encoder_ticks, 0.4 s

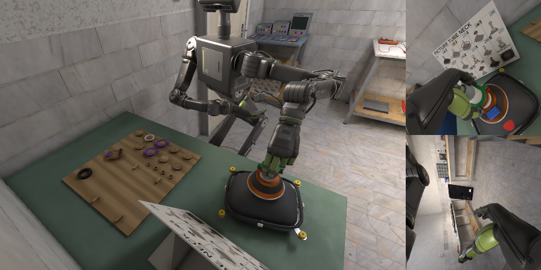R joints 40 -9 -91 95 -65 48 -119, 13 256 173, -94 11 34, -12 80 -59, 96, tips 15 -12 123, 21 106 124, 4 106 125, -13 107 122, -28 104 102. L joints 102 107 -89 107 75 -68 25, 356 583 213, 2 0 -100, -91 -41 -2, 50, tips 15 -13 124, 23 -78 125, 6 -78 125, -10 -41 59, -21 -41 54. Torso joints 380. Base. Camera 753 774 650, -47 -63 -62, -79 62 -3
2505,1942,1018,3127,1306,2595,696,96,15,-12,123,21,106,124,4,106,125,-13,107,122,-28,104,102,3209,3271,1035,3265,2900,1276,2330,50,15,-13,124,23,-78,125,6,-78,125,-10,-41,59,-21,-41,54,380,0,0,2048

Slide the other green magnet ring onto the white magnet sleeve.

2505,1941,1018,3127,1306,2595,697,96,15,-12,123,21,106,124,4,106,125,-13,107,122,-28,104,102,3209,3270,1041,3264,2902,1271,2329,55,15,-9,124,24,-81,125,6,-81,125,-10,-42,59,-21,-41,54,380,0,0,2048
